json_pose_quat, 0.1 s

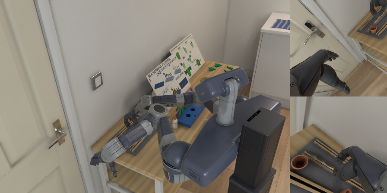R 647 -16 834, 0 0 -100, 97 26 0, 22, tips 15 28 124, 24 65 125, 7 65 125, -10 41 66, -22 39 59. L 398 341 950, 0 0 -100, -100 0 0, 96, tips 15 12 123, 21 -106 124, 4 -106 125, -13 -107 122, -28 -104 102. Base. Camera -373 765 1891, 63 -55 -55, -69 -72 -5
{"right": {"position": [0.647, -0.016, 0.834], "rotation": [0.000, 0.609, 0.793, -0.001], "gripper": 0.022, "thumb": [0.015, 0.028, 0.124], "index": [0.024, 0.065, 0.125], "middle": [0.007, 0.065, 0.125], "ring": [-0.010, 0.041, 0.066], "little": [-0.022, 0.039, 0.059]}, "left": {"position": [0.398, 0.341, 0.950], "rotation": [0.000, -0.707, 0.707, 0.001], "gripper": 0.096, "thumb": [0.015, 0.012, 0.123], "index": [0.021, -0.106, 0.124], "middle": [0.004, -0.106, 0.125], "ring": [-0.013, -0.107, 0.122], "little": [-0.028, -0.104, 0.102]}, "base": [0.000, 0.000, 0.000]}

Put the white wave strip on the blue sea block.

{"right": {"position": [0.646, -0.016, 0.833], "rotation": [0.000, 0.609, 0.793, 0.000], "thumb": [0.015, 0.029, 0.124], "index": [0.024, 0.066, 0.125], "ring": [-0.010, 0.041, 0.065], "little": [-0.021, 0.039, 0.059]}, "left": {"position": [0.398, 0.340, 0.950]}}
